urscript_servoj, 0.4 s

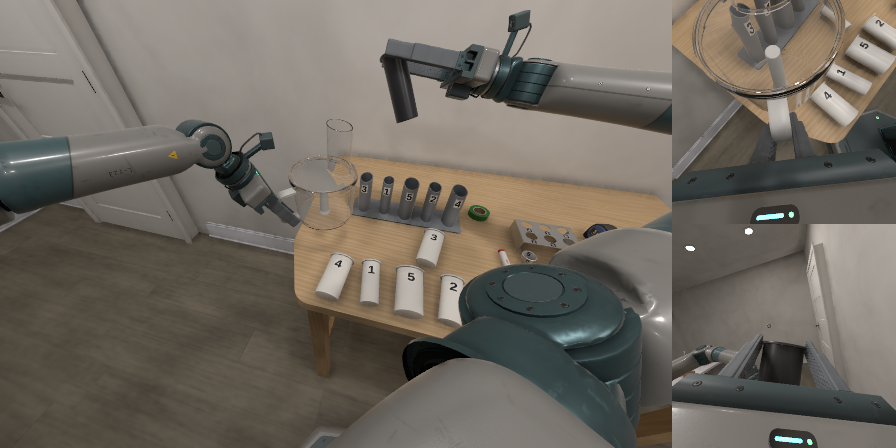R joints 59 116 -58 116 31 38 96, 475 -491 463, 76 63 15, 64 -68 -37, 75. L joints 101 -2 -99 83 -70 53 -19, 545 -271 141, -7 -50 -87, -99 15 -1, 22. Torso joints 621. Camera 117 -57 552, 56 -47 -68, -64 -77 0
servoj([1.0261, 2.0296, -1.0143, 2.0197, 0.5400, 0.6716, 1.6804]) # right
rq_move(105) # right
servoj([1.7550, -0.0420, -1.7341, 1.4486, -1.2130, 0.9183, -0.3280]) # left
rq_move(212) # left
set_torso([0.621])

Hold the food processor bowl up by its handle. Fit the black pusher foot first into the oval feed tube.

servoj([1.1175, 1.7876, -1.0446, 1.9185, 0.5695, 0.8690, 1.5283]) # right
rq_move(124) # right
servoj([1.7405, -0.0269, -1.6878, 1.4156, -1.1664, 0.9788, -0.4590]) # left
rq_move(255) # left
